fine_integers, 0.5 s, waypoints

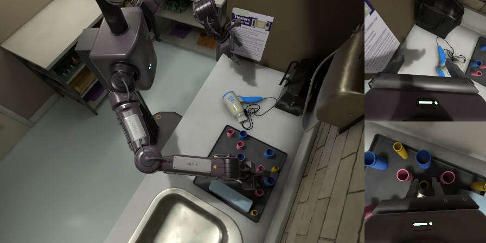R 634 -475 936, 50 0 -87, 0 -100 0, 34. L 553 88 1152, 64 -4 -77, -6 -100 0, 110. Base. Camera 428 -661 1907, -15 44 -89, 99 8 -12
63380,-47461,93636,-30348,46,-8077,3441,55312,8790,115150,29324,-902,10695,11000,0,0,0

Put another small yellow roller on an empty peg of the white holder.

63404,-47443,93728,-30348,42,-8089,1485,55364,8767,115101,29334,-908,10681,11000,4,2,2
